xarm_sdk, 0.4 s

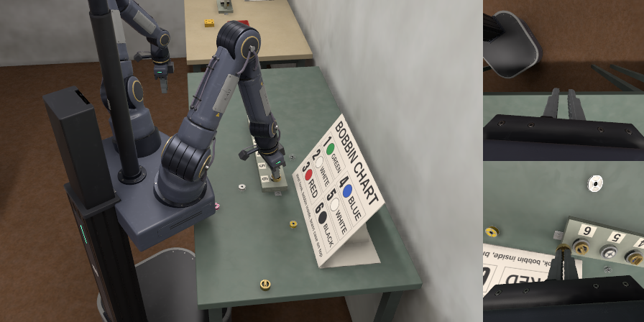R 399 -198 90, 25 -5 -97, 19 98 0, 3. L 311 399 162, 0 0 -100, 58 82 0, 15. Base. Camera -406 -1085 1155, 45 61 -65, 80 -59 0
right.set_servo_cartesian([399.0, -197.7, 89.6, -179.9, 14.7, 169.2])
right.set_gripper_position(22)
left.set_servo_cartesian([310.7, 399.0, 162.3, 179.8, 0.2, 144.6])
left.set_gripper_position(116)
base.move(0.0, 0.0, 0.0)

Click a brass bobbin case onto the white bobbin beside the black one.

right.set_servo_cartesian([448.1, -116.7, 89.2, -179.8, 18.9, 184.9])
right.set_gripper_position(0)
left.set_servo_cartesian([310.8, 399.1, 162.2, 179.8, 0.1, 144.6])
base.move(0.0, -0.1, 0.0)
